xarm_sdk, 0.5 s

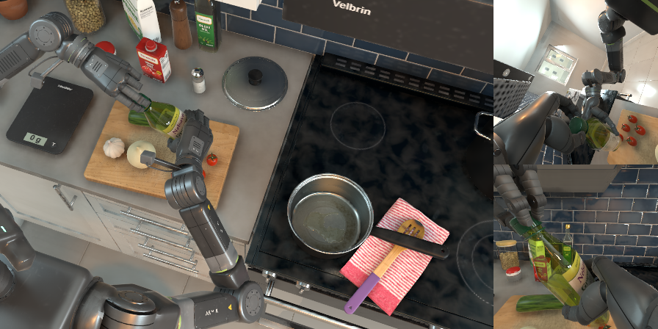R 496 -129 155, 45 56 -70, 89 -25 37, 58, tips 15 10 124, 20 83 125, 4 85 125, -12 86 122, -28 85 110. L 464 -56 289, 18 -53 -83, 49 78 -39, 26, tips 15 -27 124, 23 -67 125, 5 -69 125, -10 -40 59, -21 -40 54. Camera -83 -481 1290, 43 13 -90, 32 -95 1
right.set_servo_cartesian([495.9, -128.5, 154.7, 151.7, -37.7, 92.8])
right.set_gripper_position(515)
right.move_thumb(15.5, 10.5, 124.2)
right.move_index(20.3, 82.7, 125.2)
right.move_middle(3.8, 84.7, 125.2)
right.move_ring(-12.3, 86.3, 121.9)
right.move_little(-28.2, 85.4, 109.7)
left.set_servo_cartesian([464.2, -56.5, 289.3, -155.1, 23.6, 158.1])
left.set_gripper_position(231)
left.move_thumb(15.1, -27.0, 124.1)
left.move_index(23.4, -67.2, 124.9)
left.move_middle(5.4, -69.0, 125.2)
left.move_ring(-9.6, -39.9, 59.5)
left.move_little(-21.2, -39.6, 54.1)

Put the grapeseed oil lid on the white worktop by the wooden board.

right.set_servo_cartesian([495.0, -127.8, 156.1, 151.5, -37.4, 92.9])
right.set_gripper_position(385)
right.move_thumb(16.3, 47.4, 115.2)
right.move_index(21.3, 63.7, 123.2)
right.move_middle(3.9, 74.2, 123.9)
right.move_ring(-12.7, 80.7, 121.4)
right.move_little(-27.6, 83.6, 109.9)
left.set_servo_cartesian([462.5, -55.5, 290.9, -146.0, -0.5, 199.9])
left.set_gripper_position(96)
left.move_thumb(17.4, -53.7, 115.0)
left.move_index(22.1, -54.4, 121.3)
left.move_middle(5.4, -53.6, 119.2)
left.move_ring(-10.1, -41.3, 56.7)
left.move_little(-21.3, -41.0, 51.2)
